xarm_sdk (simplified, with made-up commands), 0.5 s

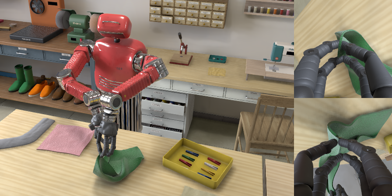R 568 298 87, 25 56 -79, -73 64 23, 0, tips 18 -18 145, 18 -1 144, -18 4 147, -18 -5 148. L 735 403 170, 38 8 -92, -41 -88 -25, 0, tips 17 0 145, 18 -10 146, -18 -4 147, -18 5 146. Camera 1613 1100 1074, -76 -43 -49, -50 87 2
right.set_servo_cartesian([568.3, 297.9, 87.0, 163.6, 34.6, -141.0])
right.set_gripper_position(3)
right.move_thumb(17.9, -17.7, 144.9)
right.move_index(18.4, -1.3, 144.3)
right.move_middle(-18.4, 4.4, 147.4)
right.move_ring(-18.4, -4.6, 147.6)
left.set_servo_cartesian([735.3, 403.1, 170.0, -165.0, -17.6, -29.7])
left.set_gripper_position(0)
left.move_thumb(17.2, 0.0, 144.8)
left.move_index(18.4, -10.1, 145.8)
left.move_middle(-18.4, -4.3, 146.8)
left.move_ring(-18.4, 4.9, 146.4)

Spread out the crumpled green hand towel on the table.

right.set_servo_cartesian([575.6, 275.3, 83.3, 153.1, 25.8, -162.2])
right.set_gripper_position(0)
right.move_thumb(18.0, 7.9, 132.2)
right.move_index(18.4, -34.5, 118.3)
right.move_middle(-18.4, -36.0, 115.9)
right.move_ring(-18.4, 36.0, 116.0)
left.set_servo_cartesian([759.2, 408.1, 107.1, -157.1, -22.7, -39.5])
left.move_thumb(19.0, -25.0, 127.6)
left.move_index(18.4, 28.2, 119.7)
left.move_middle(-18.4, 34.8, 116.7)
left.move_ring(-18.4, -33.4, 117.1)
